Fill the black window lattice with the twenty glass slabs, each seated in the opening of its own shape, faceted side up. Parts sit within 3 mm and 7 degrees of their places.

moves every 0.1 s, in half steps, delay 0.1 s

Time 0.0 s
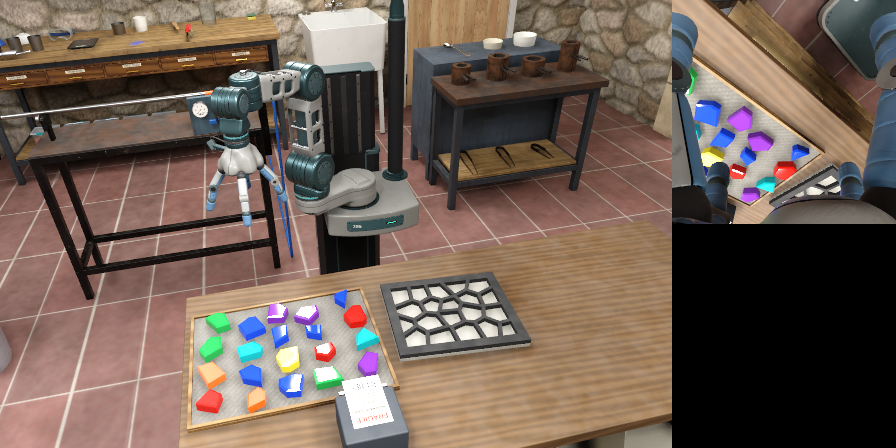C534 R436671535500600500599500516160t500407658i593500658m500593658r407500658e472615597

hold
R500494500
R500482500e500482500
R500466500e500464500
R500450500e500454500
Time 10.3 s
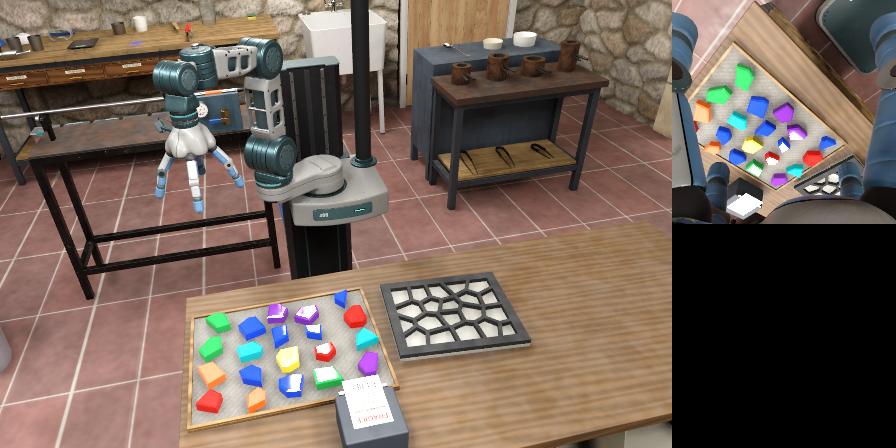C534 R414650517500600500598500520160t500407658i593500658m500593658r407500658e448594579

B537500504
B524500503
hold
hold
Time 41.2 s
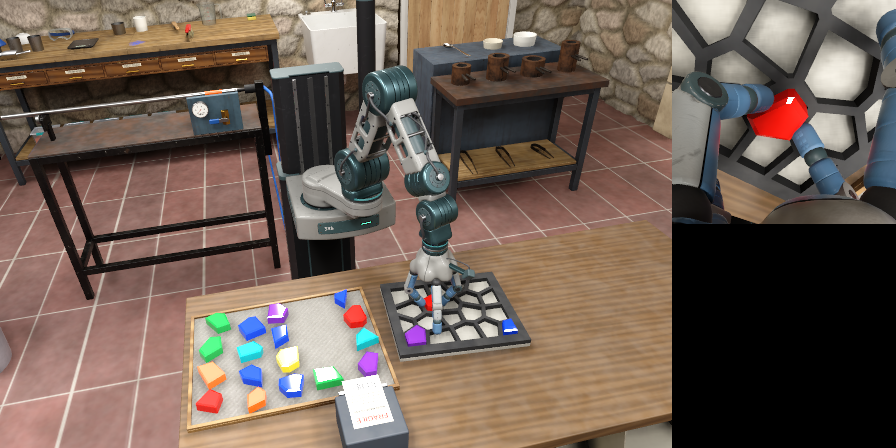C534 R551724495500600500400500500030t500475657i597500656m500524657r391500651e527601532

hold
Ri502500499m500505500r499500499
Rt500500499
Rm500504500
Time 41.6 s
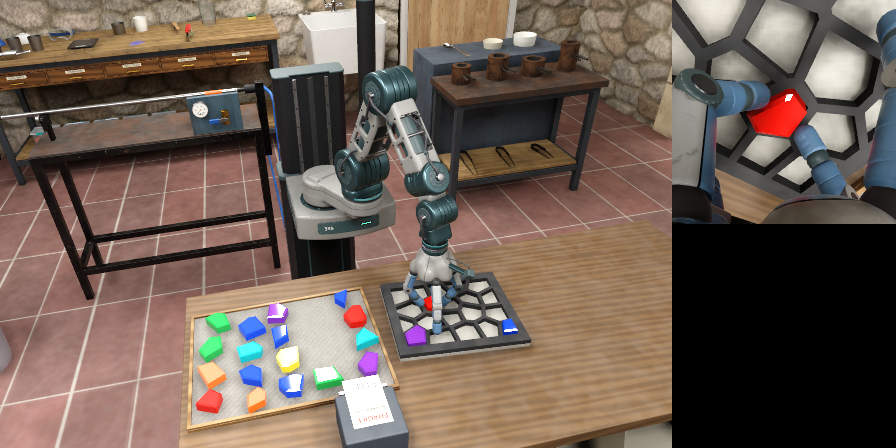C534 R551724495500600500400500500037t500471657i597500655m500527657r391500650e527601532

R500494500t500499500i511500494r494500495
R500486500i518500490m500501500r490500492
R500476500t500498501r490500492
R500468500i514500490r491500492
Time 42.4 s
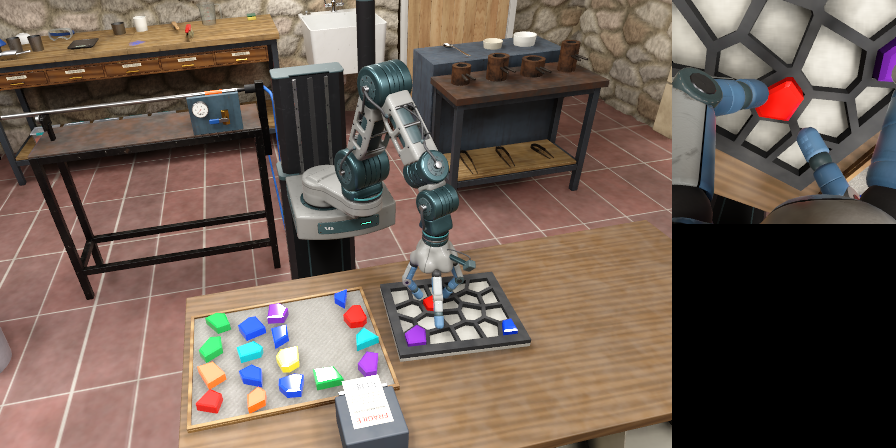C534 R551717495500600500400500500041t500470658i621500641m500530657r377500639e524599536

hold
R498498500t500494500m500507501
R489488499t500489500m500511501
R475476500
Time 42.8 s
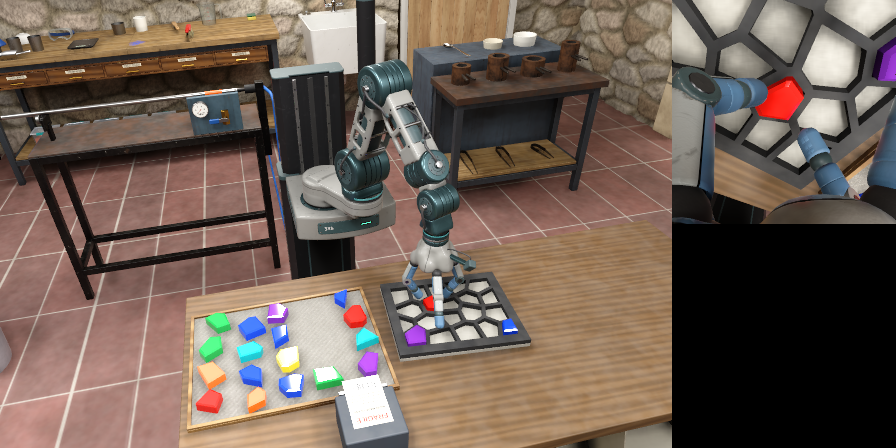C534 R551717495500600500400500500047t500467658i624500639m500533657r376500638e524599536

R446472499500502500500
R419476498500504500500
R394486496500504500500
R379492496500504500500e427490514
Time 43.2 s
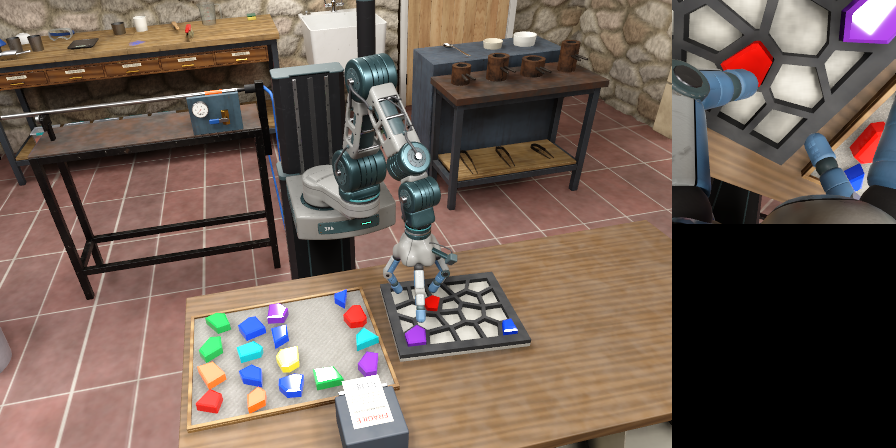C534 R538712495500600500400500502063t500459658i624500638m500541658r376500638e516596541

R371496498500506500500
R369498496500506500500
R370500498500506502500
R370500498
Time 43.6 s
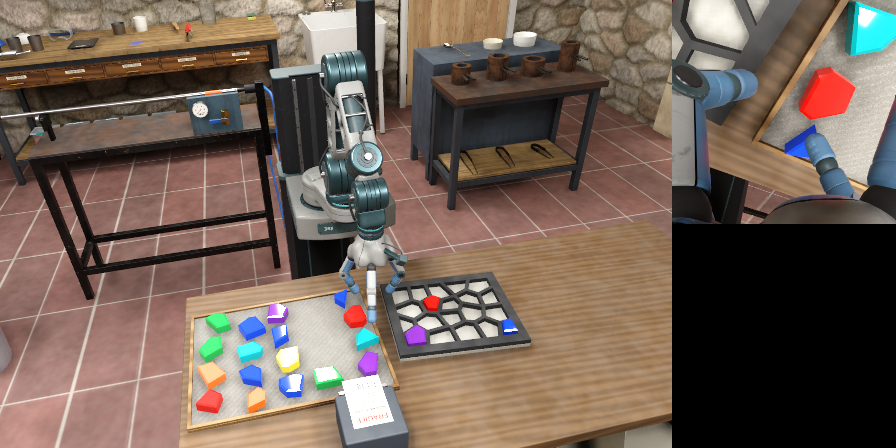C534 R511711494501600499400501505063t500459658i624500638m500541658r376500638e502595544

R369500496502504501500e454498497
R369500496502506500500e456500491
R371502496500506500500e451500486
R373504497500506502500e444500481
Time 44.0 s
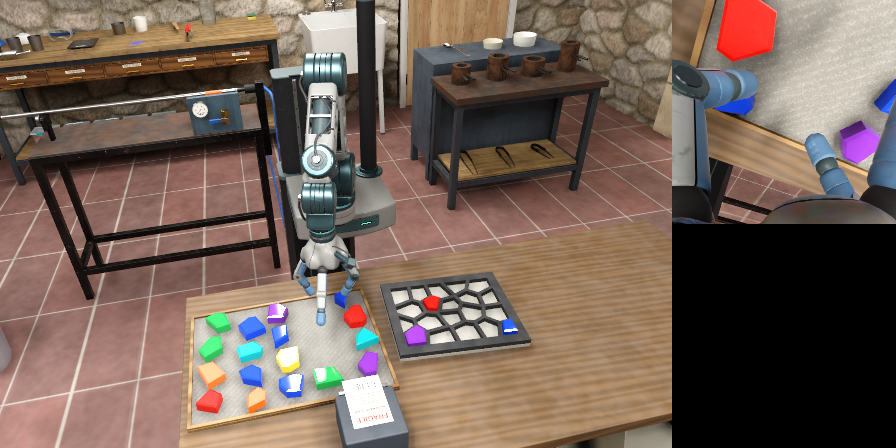C534 R487711493501600500400501508063t500459658i624500638m500541658r376500638e491594544

R386510498500506502500
R401518499
R421526497
R442530498499504502500
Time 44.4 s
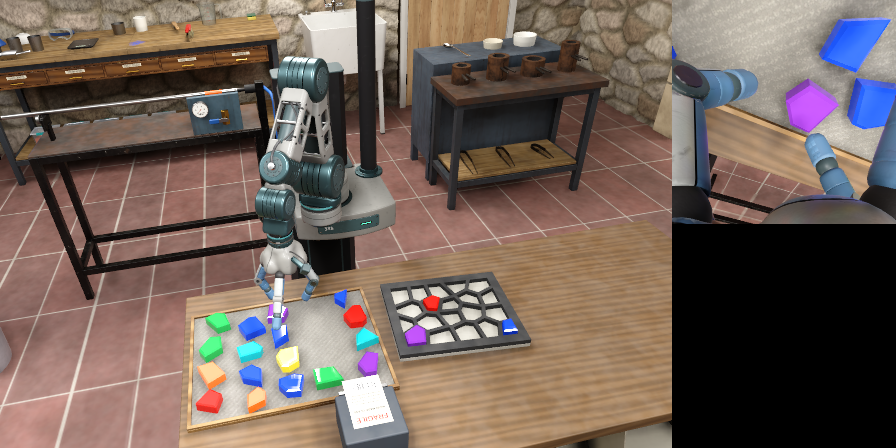C534 R460714493501600500401501512063t500459658i624500638m500541658r376500638e479595539

R467528498
R487524499
R496514501500500500500
hold
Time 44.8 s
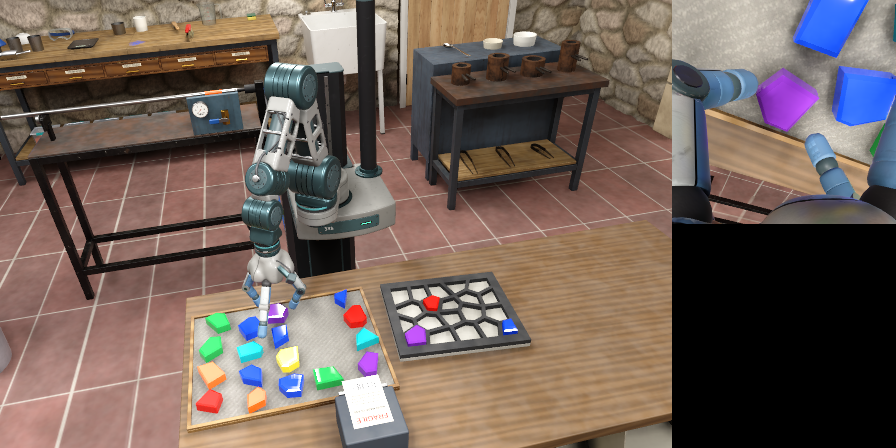C534 R454720493500600500401500513063t500459658i624500638m500541658r376500638e472596532

hold
hold
hold
R501514498t500505500m500494500
R501528498
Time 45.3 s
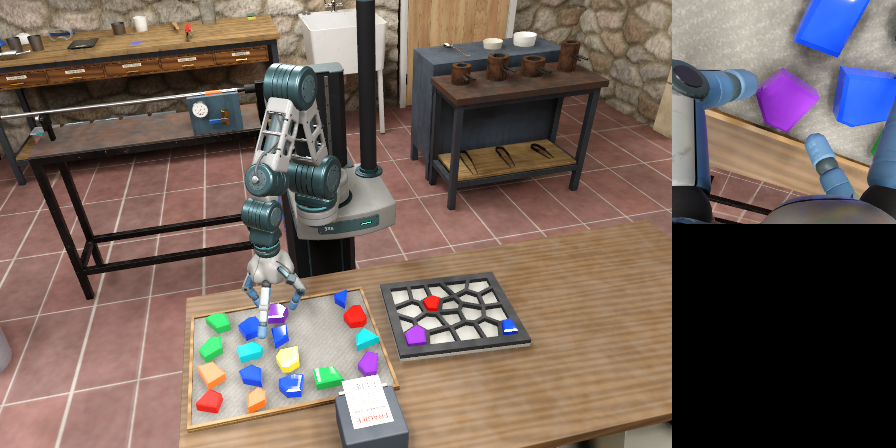C534 R454720493500600500401500513063t500459658i624500638m500541658r376500638e472596532

R500530500t500505500m500494500
R500522500t500505500m500494500
R500512502t500505500m500494500
R500504500t500505500m500494500
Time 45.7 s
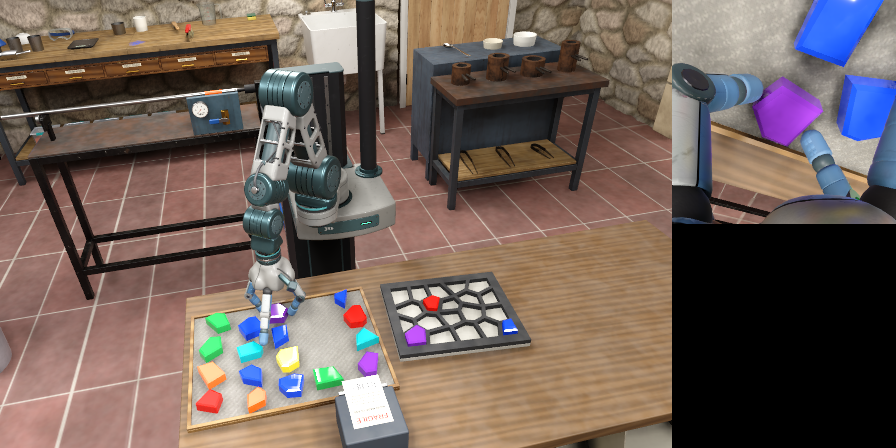C534 R454725493500600500401500513051t500465658i624500638m500534658r376500638e470598527

Rt500505500m500494500
Rt500501500m500497499
Rt500508496i499500501m500486494r502500501
Rt500516493i496500504m500475488r505500504
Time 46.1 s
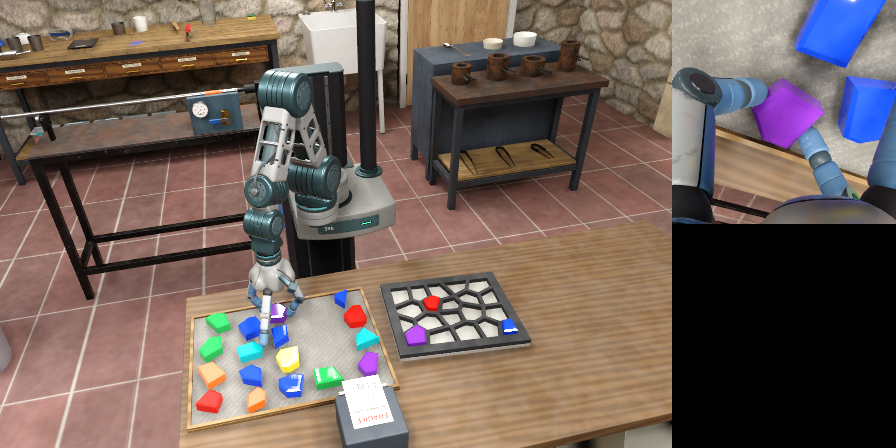C534 R454726493500600500401500513044t500468658i624500638m500531659r376500638e470598526

Rt500522489i493500506m500467482r507500506
Rt500520491i493500506m500468483r507500505
Rt500520491i493500506r507500505
R500492500i493500505r507500505
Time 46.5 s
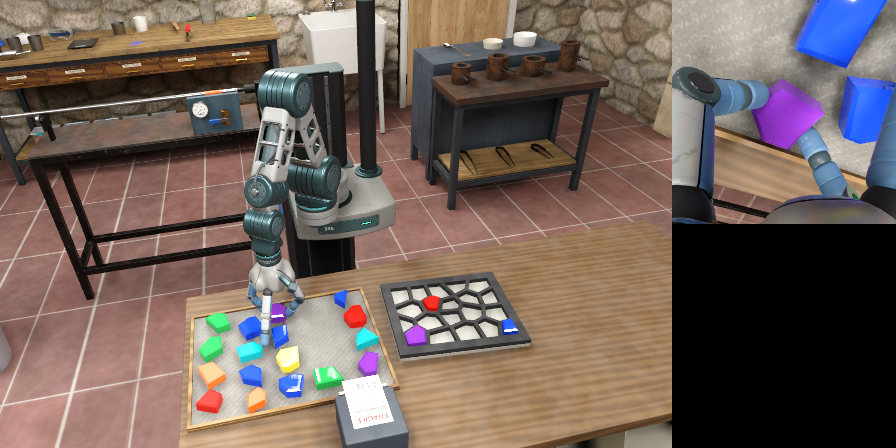C534 R454726493500600500401500513040t500470656i617500644m500529658r383500644e469599526

R500480500i493500505r507500505
R510464499500492500500r507500505
R529452499500480500500i493500504r507500505
R551450497500466500500r507500504
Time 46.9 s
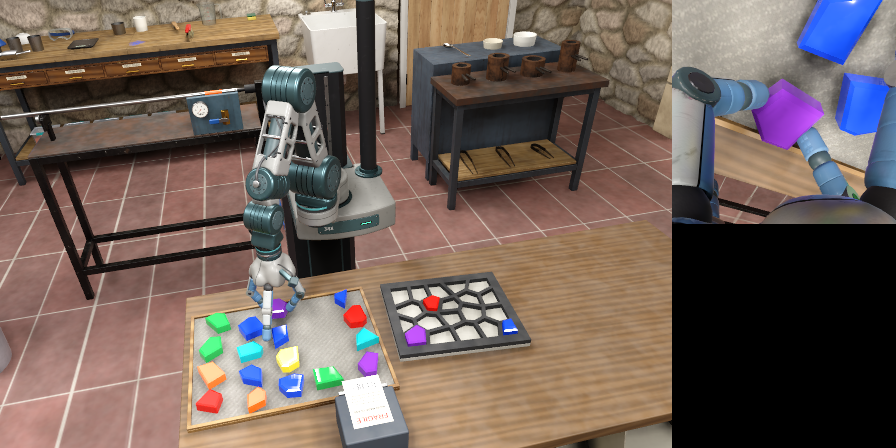C534 R455721493500600500400500509040t500470656i610500649m500529658r391500650e472597530

R574460498500450500500i494500503r508500504
R588474498500440500500i494500503r507500503
R594486497502436500500i494500503r506500503
R594492497502434500500i494500503
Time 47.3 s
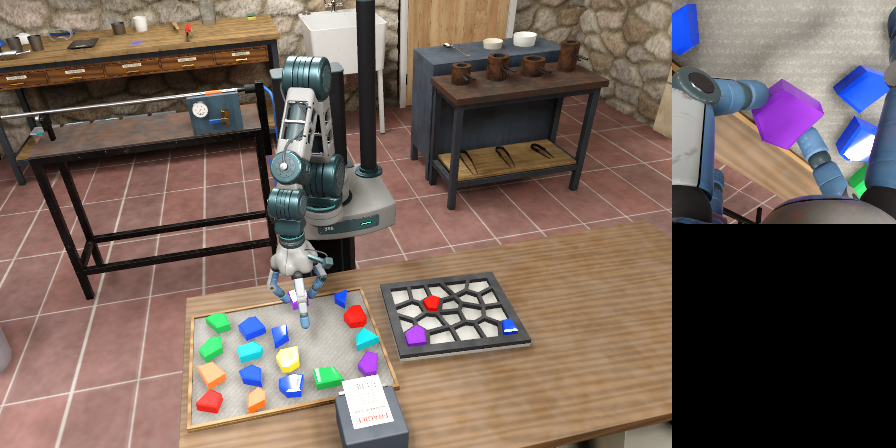C534 R471713492500600499404500472040t500470656i603500653m500529658r400500654e481595539

R594498495500434500500
R594500497500436500500
R594500497500436500500
R594498497500436500500
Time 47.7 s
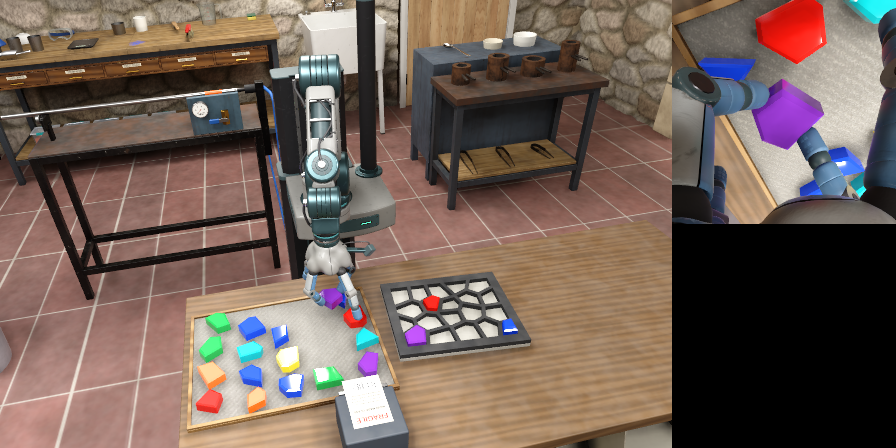C534 R491713491499600500428499431040t500470656i598500655m500529658r402500656e488595541

R594498497500436498500
R594500497501436498500
R594500497500436500500
R594500497500434500500
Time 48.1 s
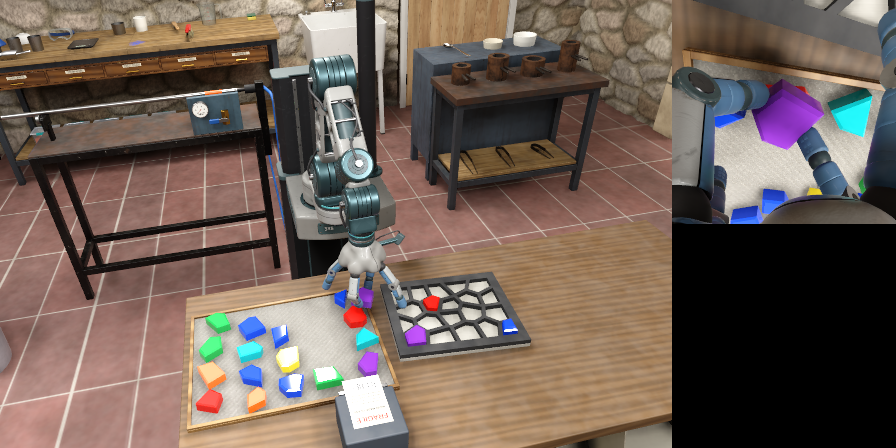C534 R508713491500600500462500408040t500470656i598500655m500529658r403500656e495595538

R594498497500434498500
R594498495500436498500
R594498497500436498500
R595500499500436500500
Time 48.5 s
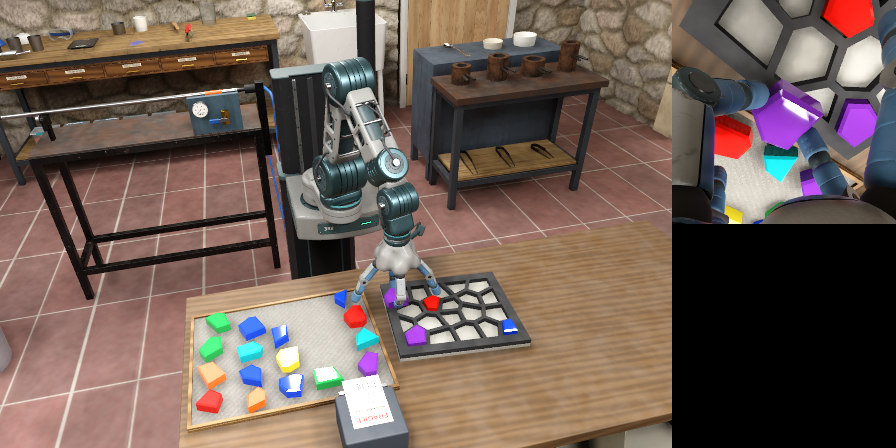C534 R531713490500600500515500401040t500470656i598500655m500529658r403500656e504596535

R592500497500436500500
R594500497500436498500
R594498495500436498500
R594498497500436498500t500519492m500467482
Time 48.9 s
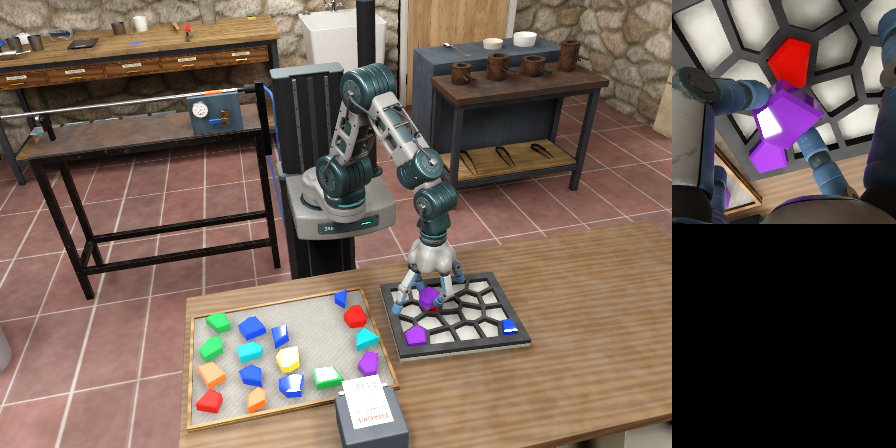C534 R551713489500600500559500419040t500470656i598500655m500529658r403500656e515599531

R594500497498436500500
R592502497498434500500
R592502497500436498500
R588506496500440498500
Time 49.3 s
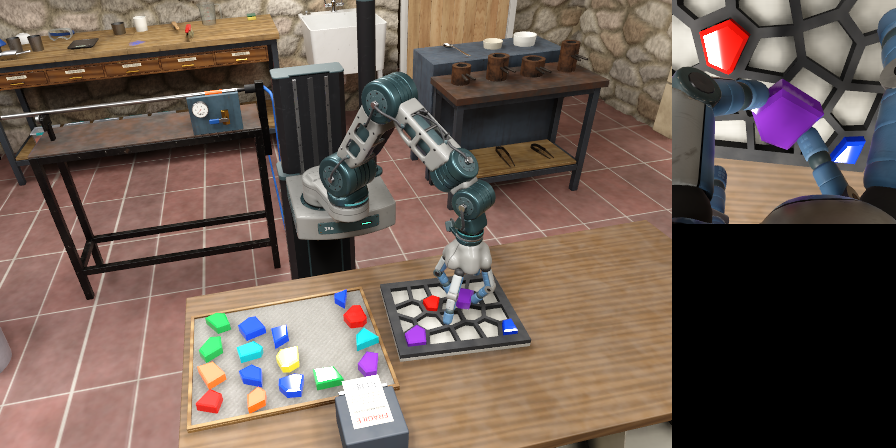C534 R570713489499600500589501455040t500470656i598500655m500529658r403500656e526604528

R580510496500446498500
R568516499500454498500
R553524499500464498500
R532528498498476500500
